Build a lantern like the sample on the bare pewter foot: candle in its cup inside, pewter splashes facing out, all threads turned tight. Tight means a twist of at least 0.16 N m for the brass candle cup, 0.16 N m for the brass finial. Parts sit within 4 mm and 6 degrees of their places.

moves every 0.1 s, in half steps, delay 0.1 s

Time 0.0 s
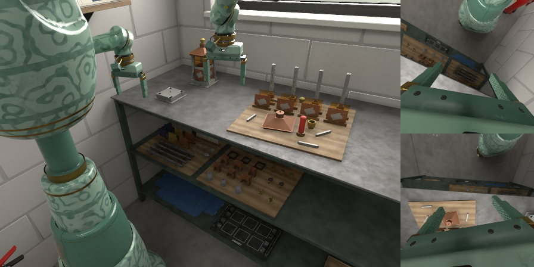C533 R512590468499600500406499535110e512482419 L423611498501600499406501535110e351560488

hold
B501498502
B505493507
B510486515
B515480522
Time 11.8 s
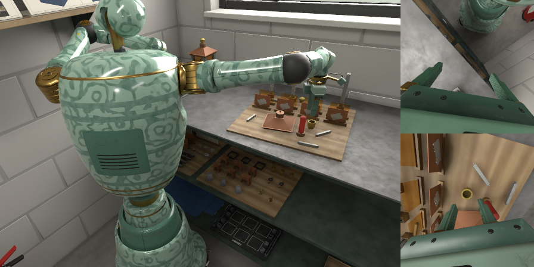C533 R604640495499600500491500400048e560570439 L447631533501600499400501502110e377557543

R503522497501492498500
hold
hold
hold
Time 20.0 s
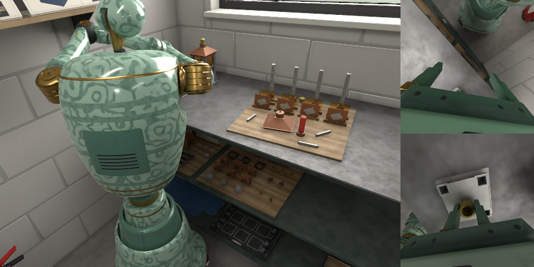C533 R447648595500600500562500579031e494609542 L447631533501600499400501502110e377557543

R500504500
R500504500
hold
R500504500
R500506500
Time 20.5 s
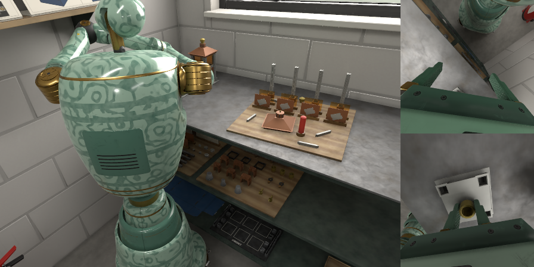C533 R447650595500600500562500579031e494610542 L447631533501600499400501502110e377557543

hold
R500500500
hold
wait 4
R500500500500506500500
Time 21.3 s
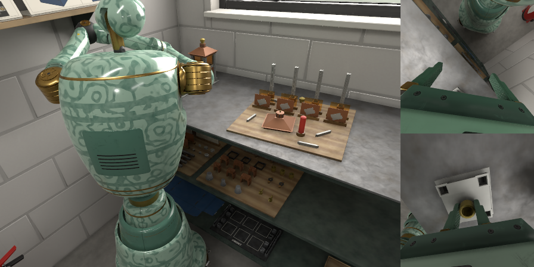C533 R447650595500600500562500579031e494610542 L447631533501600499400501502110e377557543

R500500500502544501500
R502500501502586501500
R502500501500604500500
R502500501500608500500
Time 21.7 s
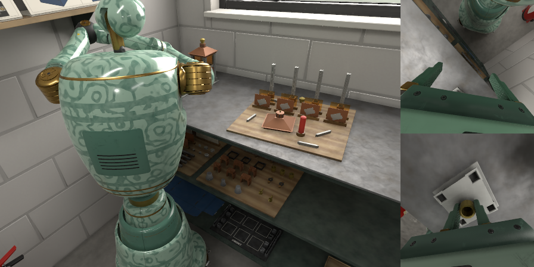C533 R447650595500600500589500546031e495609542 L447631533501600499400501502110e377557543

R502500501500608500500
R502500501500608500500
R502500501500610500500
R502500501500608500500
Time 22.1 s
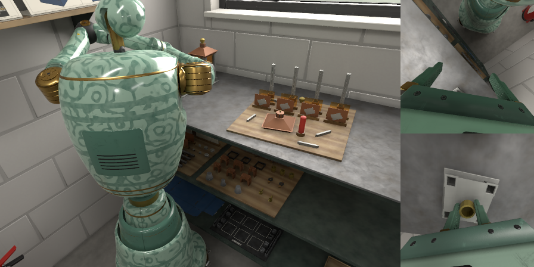C533 R447650595499600500594501467031e497606543 L447631533501600499400501502110e377557543

R502498501500608500500
R502498501500610500500
R502498501500610500500
R502498501500610500500
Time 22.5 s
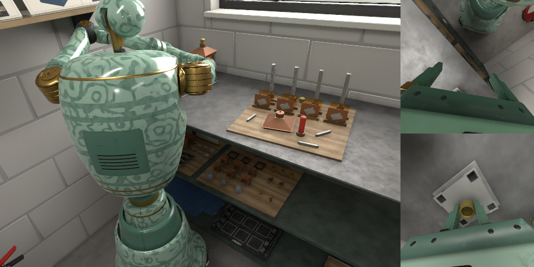C533 R447650595499600500541500409031e498602544 L447631533501600499400501502110e377557543

R502498501501608498500
R502498501501608498500
R502498501500610500500
R502498501502608501500
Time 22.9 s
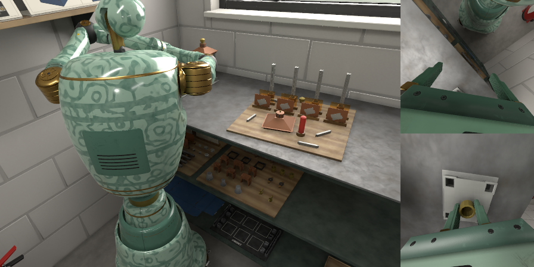C533 R447650595499600500462500408031e499599544 L447631533501600499400501502110e377557543

R502498501502610501500
R502498501500608500500
R502498501500608500500
R502498501500610500500
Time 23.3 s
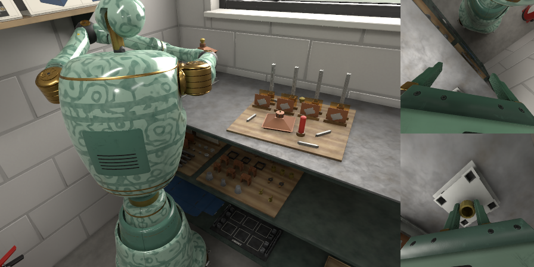C533 R447650595499600500407500464031e500595545 L447631533501600499400501502110e377557543

R502498501500610500500
R501498503500608500500
R501498503500608500500
R501498503503608499500
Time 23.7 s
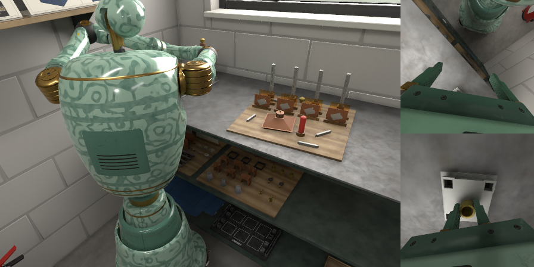C533 R447650595500600500410500544031e500591545 L447631533501600499400501502110e377557543

R500498500503608499500
R499498502500602500500
R499498502500564500500
hold
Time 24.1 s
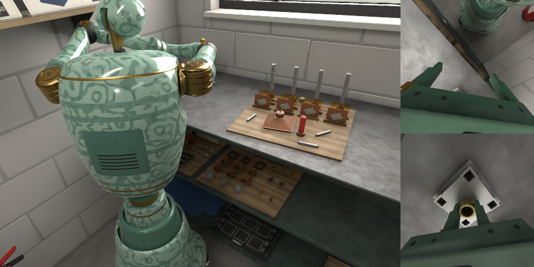C533 R447650595500600500465500594031e499587546 L447631533501600499400501502110e377557543

hold
hold
R500498500500500500500
hold
hold
hold
R500498500500500500500
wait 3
R500498500500454500511
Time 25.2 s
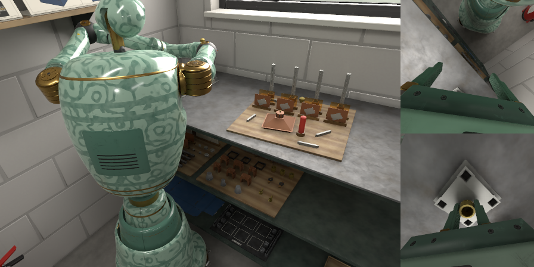C533 R447650595500600500469500595031e500586546 L447631533501600499400501502110e377557543

R499498502500408500500
R500498500500390500500
R499500497500390500500
R501500498500390500500
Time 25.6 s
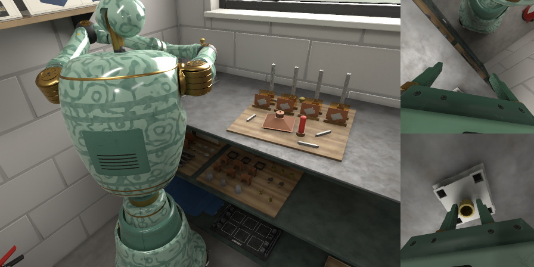C533 R447650595500600500425500566042e500589545 L447631533501600499400501502110e377557543

R500500500500392500500
R500500500500392500500
R499500497501392498500
R499500497501392498500
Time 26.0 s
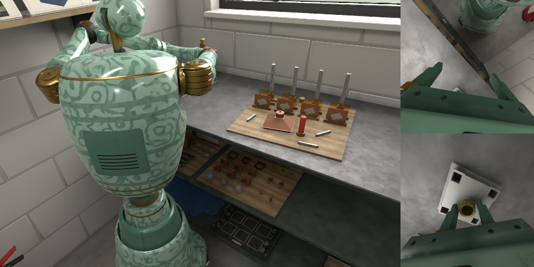C533 R447650595499600500400499490042e500594545 L447631533501600499400501502110e377557543

R501500498498390499500
R500498500500392500500
R500500500500394500500
R501500498501394498500
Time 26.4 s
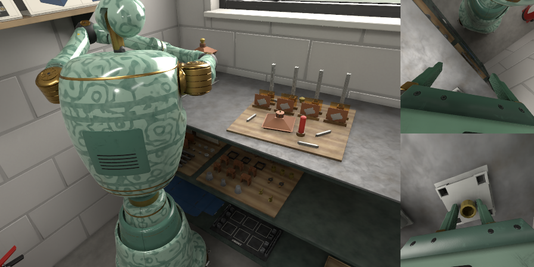C533 R447650595499600500439500421042e499598544 L447631533501600499400501502110e377557543

R501500498501390498500
R498498499500390500500
R500498500500392500500
R501500498500392500500
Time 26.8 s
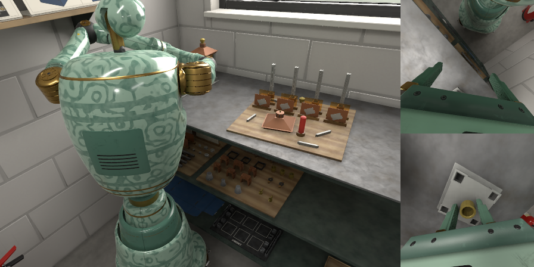C533 R447650595500600500516500401042e498601544 L447631533501600499400501502110e377557543

R499500497500392500500
R499500497500392500500
R500498500500392500500
R500498500500392500500
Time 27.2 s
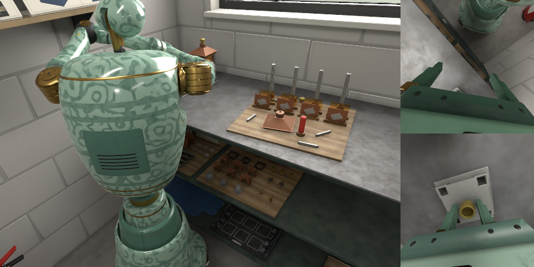C533 R447650595500600500582500443042e497605543 L447631533501600499400501502110e377557543

R500498500500392500500
R499500497502392501500
R499500497502392501500
R501498498500392500500
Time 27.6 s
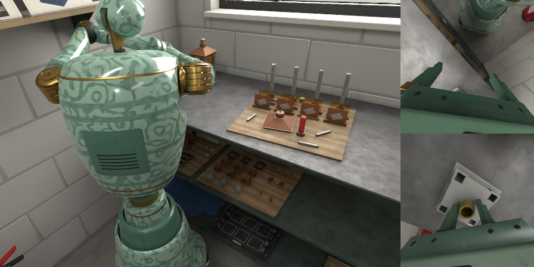C533 R447650595499600500598501521042e496608542 L447631533501600499400501502110e377557543

R500500500500392500500
R500500500500392500500
R501500498500400500500
R499500497500438500500
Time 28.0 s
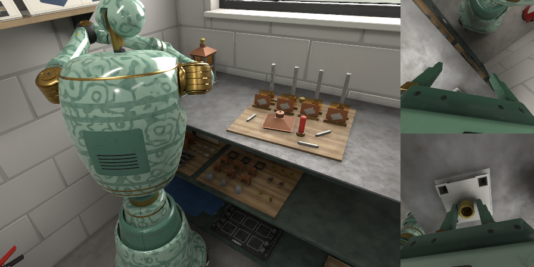C533 R447650595499600500552500586042e494611542 L447631533501600499400501502110e377557543

R498498499501476498500
hold
hold
hold
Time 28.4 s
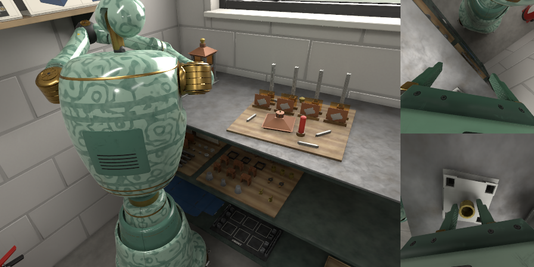C533 R447650595500600500525500597042e493611542 L447631533501600499400501502110e377557543

hold
R501498498
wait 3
R499498497499546502460
R499498497499590502460
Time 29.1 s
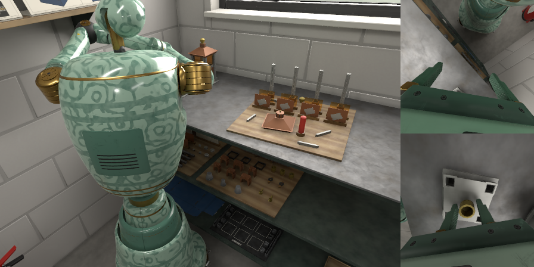C533 R447650595500600500529500596042e493611542 L447631533501600499400501502110e377557543

R500498500500608500468
R500498500500608500500
R500498500500608500500
R500498500500610500500
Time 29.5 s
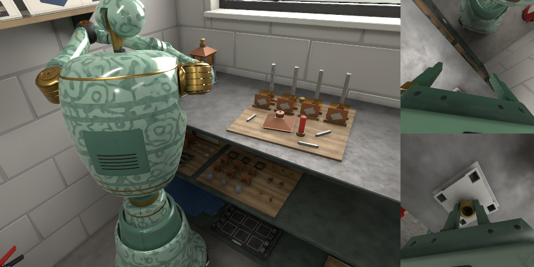C533 R447650595499600500589501546031e495609542 L447631533501600499400501502110e377557543

R500498500500610500500
R500498500501608498500
R500498500501608498500
R500498500500608500500
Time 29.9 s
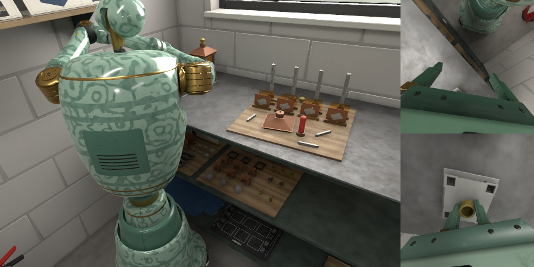C533 R447650595500600500594501467031e497605543 L447631533501600499400501502110e377557543

R502498501500610500500
R502498501500608500500
R502498501500608500500
R502498501500610500500
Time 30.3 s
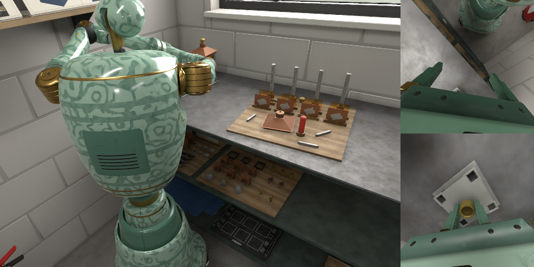C533 R447650595499600500541500409031e498602544 L447631533501600499400501502110e377557543

R502498501500610500500
R503498499500608500500
R503498499500608500500
R503498499500608500500
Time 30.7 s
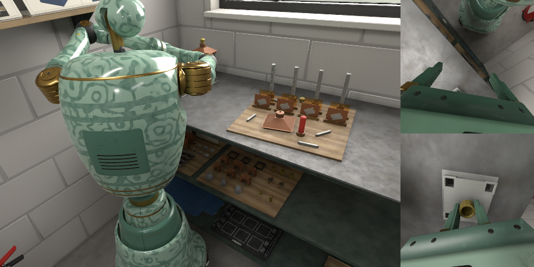C533 R447650595499600500471500404031e499598544 L447631533501600499400501502110e377557543

R501498498500608500500
R500498500500608500500
R501498498500608500500
R501498498500610500500
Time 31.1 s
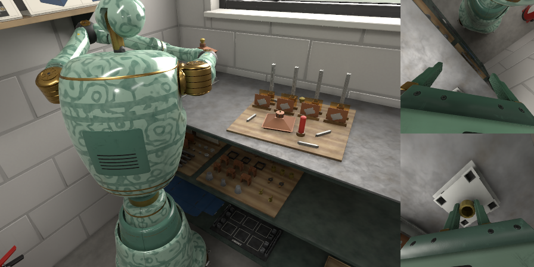C533 R447650595500600500406500466031e500594545 L447631533501600499400501502110e377557543

R501498498500608500500
R501498498500606500500
R500498500500608500500
R500498500500610500500
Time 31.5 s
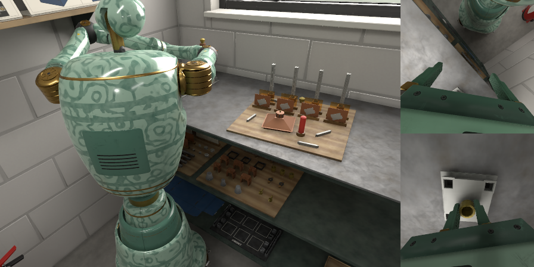C533 R447650595500600500410500544031e500590545 L447631533501600499400501502110e377557543

R500498500500610500500
R500498500500600500500
R500498500500562500500
R500498500500524500500
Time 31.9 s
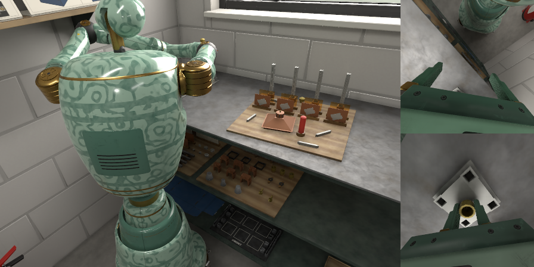C533 R447650595500600500464500593031e500586546 L447631533501600499400501502110e377557543

hold
hold
R500496500500454500510
R500496500500408500500
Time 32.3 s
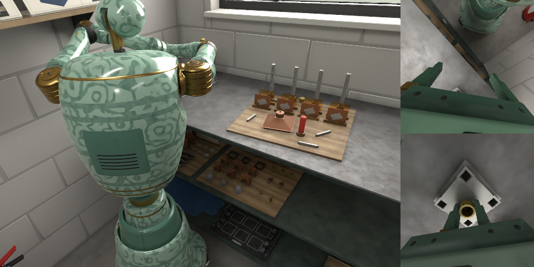C533 R447650595500600500466500594032e499585546 L447631533501600499400501502110e377557543

R501498498500390500500
R501500498500390500500
R500500500500392500500
R500500500500394500500
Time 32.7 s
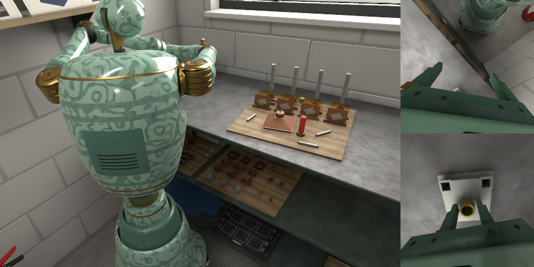C533 R447650595499600500408499540041e500590545 L447631533501600499400501502110e377557543

R499500497500392500500
R499500497500392500500
R501500498501392498500
R500498500501392498500
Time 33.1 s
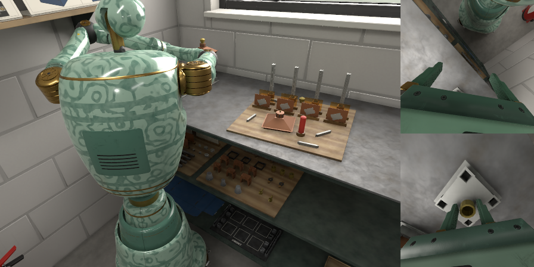C533 R447650595499600500408499461041e500594545 L447631533501600499400501502110e377557543

R498498499500392500500
R498500499500392500500
R501500498500392500500
R501500498500394500500
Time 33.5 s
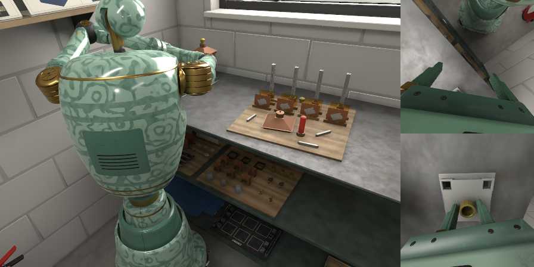C533 R447650595500600500466500406041e499598544 L447631533501600499400501502110e377557543

R501500498500394500500
R498498499500392500500
R500498500500390500500
R500500500500390500500
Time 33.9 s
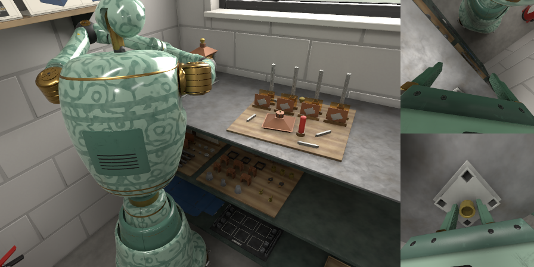C533 R447650595499600500544500410041e498602544 L447631533501600499400501502110e377557543

R499500497500392500500
R499498497502392501500
R501500498502390501500
R500500500500392500500
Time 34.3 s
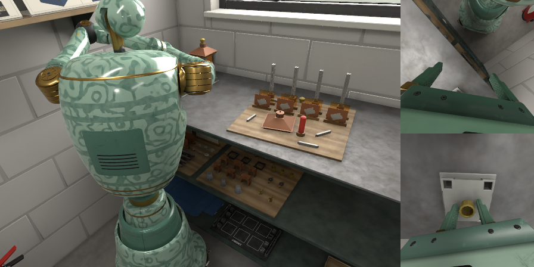C533 R447650595499600500596501471041e497605543 L447631533501600499400501502110e377557543

R500498500500392500500
R501498498500392500500
R499500497500390500500
R498500499500392500500
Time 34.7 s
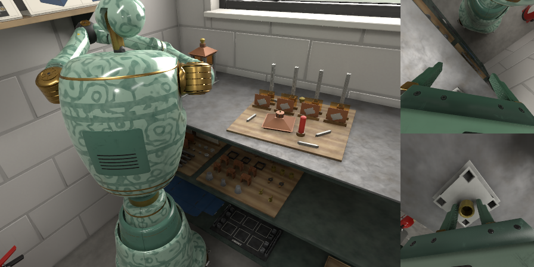C533 R447650595500600500587500550041e496608542 L447631533501600499400501502110e377557543

R500500500502394501500
R500498500502398501500
R499500497500438500500
R501498498500478500500
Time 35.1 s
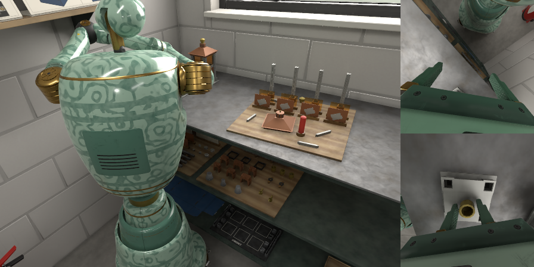C533 R447650595499600500530500595041e494611542 L447631533501600499400501502110e377557543

R500498500500496500500
hold
hold
R499500497500548500460
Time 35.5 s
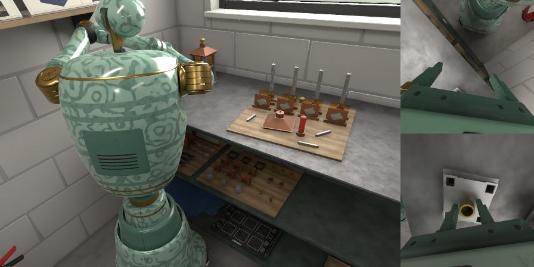C533 R447650595500600500525500597041e494611541 L447631533501600499400501502110e377557543

R499500497500592500460
R501498498501608498460
R501498498501610498500
R500498500500610500500
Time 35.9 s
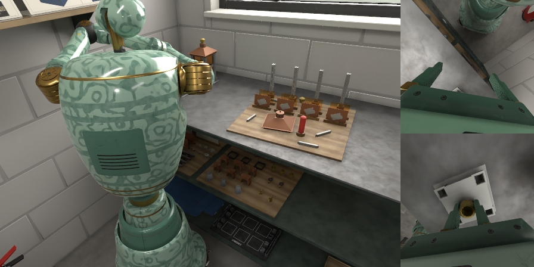C533 R447650595500600500578500562031e495609542 L447631534501600499400501502110e377557543

R500498500500608500500
R500498500501608498500
R500498500501608498500
R500498500501608498500
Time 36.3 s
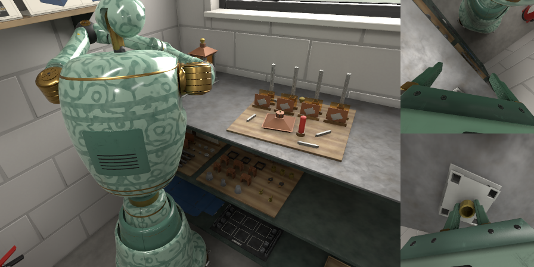C533 R447650595500600500599500485031e496606543 L447631533501600499400501502110e377557543

R500498500501608498500
R500498500501608498500
R500498500501610498500
R501498498501610498500
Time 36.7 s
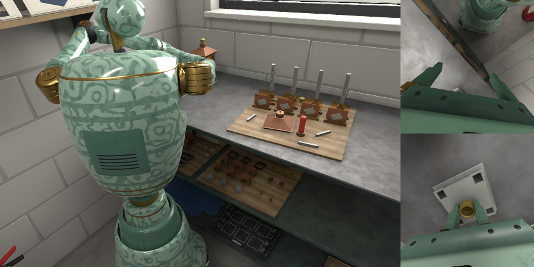C533 R447650595499600500558500418031e498603544 L447631533501600499400501502110e377557543

R501498498501608498500
R500498500500608500500
R500498500500608500500
R500498500500610500500
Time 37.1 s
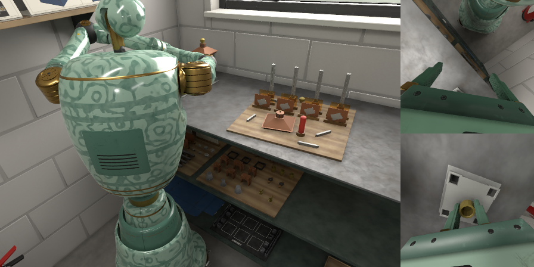C533 R447650595500600500480500402031e499599544 L447631533501600499400501502110e377557543

R501498498500610500500
R501498498500608500500
R501498498500608500500
R500498500501608498500
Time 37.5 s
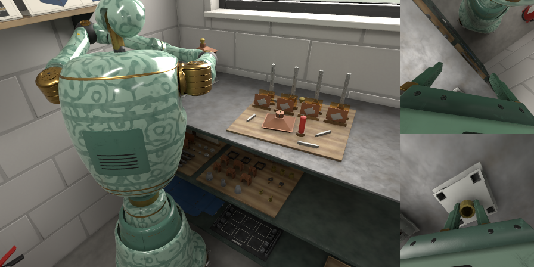C533 R447650595500600500415500447031e500595545 L447631533501600499400501502110e377557543

R500498500501608498500
R500498500500608500500
R501498498501608498500
R500498500501608498500
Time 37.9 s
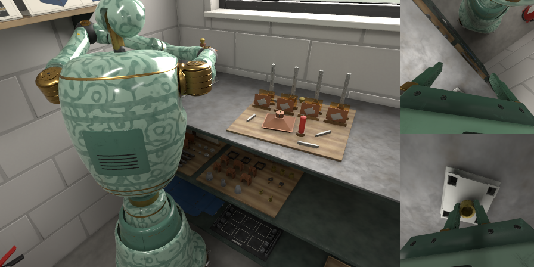C533 R447650595500600500403500526031e500591545 L447631533501600499400501502110e377557543

R500498500500610500500
R500498500501608498500
R500498500501600498500
R500498500500564500500
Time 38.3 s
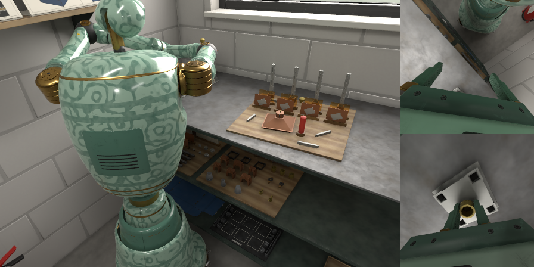C533 R447650595500600500452500587031e500587546 L447631533501600499400501502110e377557543

hold
hold
hold
R500496500500456500511
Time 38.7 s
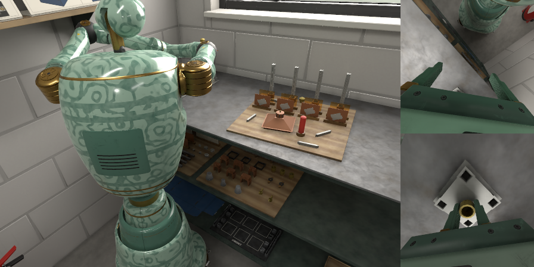C533 R447650595500600500469500595031e499585546 L447631533501600499400501502110e377557543

R500496500500412500500
R501498498500396500500
R501500498500396500500
R501500498500396500500
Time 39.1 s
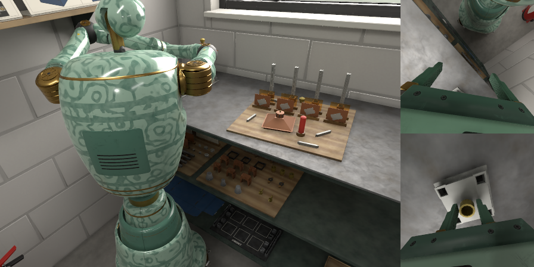C533 R447650595500600500420500560042e500588545 L447631533501600499400501502110e377557543

R500500500500396500500
R498500499500396500500
R498500499501396498500
R499500497501398498500
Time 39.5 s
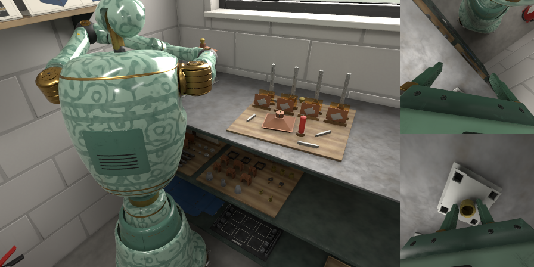C533 R447650595500600500401500486042e500593545 L447631533501600499400501502110e377557543

R501498498500398500500
R501500498500398500500
R500500500500396500500
R498500499498396499500
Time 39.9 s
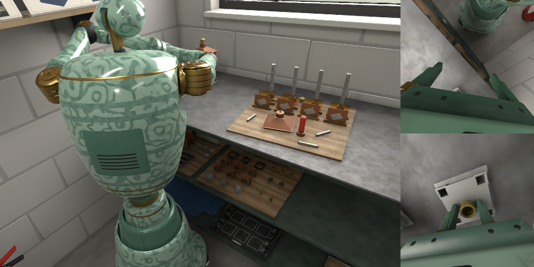C533 R447650595500600500439500421042e500597545 L447631533501600499400501502110e377557543

R500498500500396500500
R501500498500396500500
R501500498501396498500
R499500497500396500500
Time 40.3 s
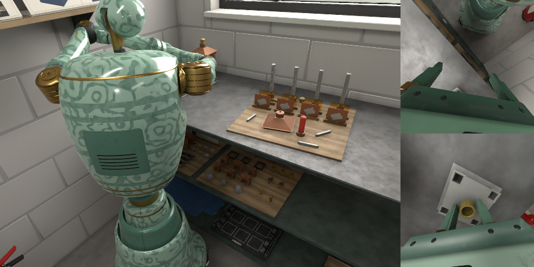C533 R447650595500600500512500401042e499600544 L447631533501600499400501502110e377557543

R498498499500396500500
R500498500500398500500
R501500498500404500500
R501500498500440500500
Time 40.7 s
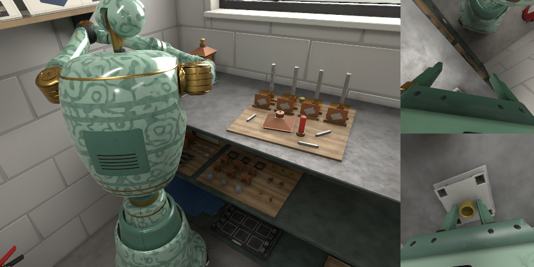C533 R447650595500600500578500437042e497604543 L447631533501600499400501502110e377557543

R499498497500478500500
R498498499
hold
R500500500500508500460
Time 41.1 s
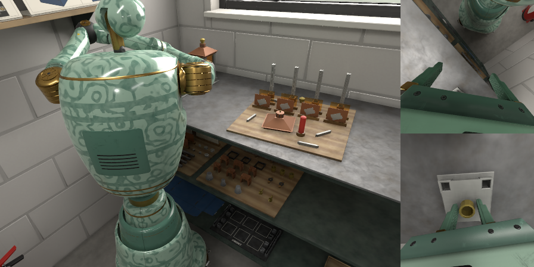C533 R447650595500600500588500453042e497605543 L447631533501600499400501502110e377557543

R501500498500540500460
R501498498503576499469
R501498498503592499500
R501498498500596500500
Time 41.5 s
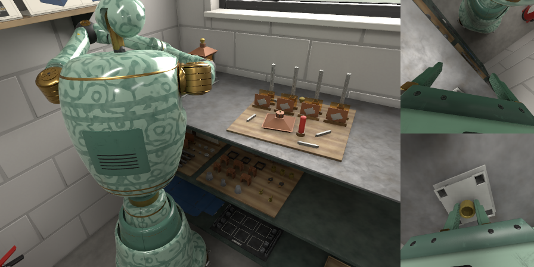C533 R447650595500600501564500423031e498604543 L447631534501600499400501502110e377557543

R501498498500594500500
R500498500500596500500
R500498500500596500500
R500498500500596500500
